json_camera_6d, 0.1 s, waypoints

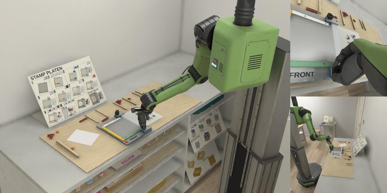R -9 159 1793, 8 90 42, -25 -39 88, 18, tips 16 30 124, 24 62 125, 7 64 125, -10 41 58. Base. Camera 1067, 2 -87 -49
{"arm": {"position": [-0.009, 0.159, 1.793], "rotation": [-0.965, 0.173, -0.197, -0.252, -0.393, 0.884], "gripper": 0.018, "thumb": [0.016, 0.030, 0.124], "index": [0.024, 0.062, 0.125], "middle": [0.007, 0.064, 0.125], "ring": [-0.010, 0.041, 0.058]}, "base": [0.000, 0.000, 0.000]}

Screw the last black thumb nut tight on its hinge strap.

{"arm": {"position": [-0.007, 0.159, 1.793], "rotation": [-0.924, -0.218, 0.316, 0.382, -0.454, 0.805], "gripper": 0.003, "thumb": [0.016, 0.045, 0.119], "index": [0.023, 0.054, 0.123], "middle": [0.006, 0.057, 0.123], "ring": [-0.010, 0.042, 0.057]}, "base": [0.000, 0.000, 0.001]}
